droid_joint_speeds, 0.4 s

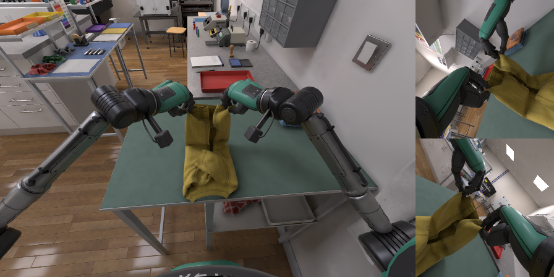R joints 18 32 -17 127 33 -60 -6, 504 -112 1089, 52 10 -85, 64 61 47, 0, tips 16 43 122, 21 58 125, 5 58 125, -12 53 122, -28 55 109. L joints 37 36 -40 123 34 -57 3, 501 27 1090, 50 -13 -85, -53 73 -43, 0, tips 16 -45 121, 22 -57 125, 4 -56 124, -13 -53 121, -28 -55 109. Torso joints 343. Base. Head -5 45. Camera 96 -7 1400, 68 -6 -73, -9 -100 0

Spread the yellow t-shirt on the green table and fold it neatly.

[-0.01, 0.00, 0.00, 0.01, 0.00, 0.00, 0.00, 1.00, 0.000, 0.000, 0.000, 0.000, 0.000, 0.000, 0.000, 0.000, 0.000, 0.000, 0.000, 0.000, 0.000, 0.000, 0.000, 0.00, 0.00, 0.00, 0.01, 0.00, 0.00, 0.00, 1.00, 0.000, 0.000, 0.000, 0.000, 0.000, 0.000, 0.000, 0.000, 0.000, 0.000, 0.000, 0.000, 0.000, 0.000, 0.000, 0.000, 0.000, 0.000, 0.000, 0.00, 0.00]
